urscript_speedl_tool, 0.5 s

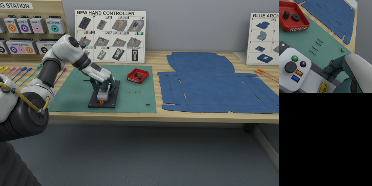R -147 420 574, 0 100 -1, 100 0 -1, 35, tips 15 20 124, 24 71 125, 6 71 125, -10 43 56, -22 42 51. Base. Camera 458, 1 60 80, 100 -1 0

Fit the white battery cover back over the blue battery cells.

speedl(in_tool([0.000, 0.000, -0.006, 0.00, 0.00, 0.00]), a=5)
rq_move(148)
set_thumb([-0.008, -0.084, 0.029])
set_index([0.005, 0.045, 0.010])
set_middle([0.003, 0.042, 0.013])
set_ring([0.000, 0.000, 0.000])
set_little([0.000, 0.000, 0.000])
set_base([0.000, 0.000, 0.000])
